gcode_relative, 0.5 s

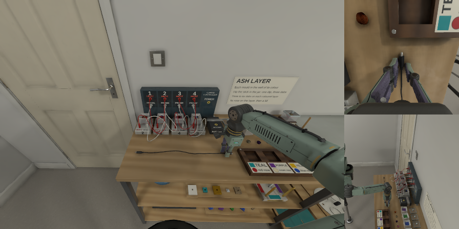R 632 -272 819, 0 -4 -100, -100 0 0, 18. Base. Camera 243 2 1339, 81 1 -59, 2 -100 0

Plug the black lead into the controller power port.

G91 G1 X0.0 Y-0.4 Z0.4 A0.0 B0.0 C0.0 S0.4
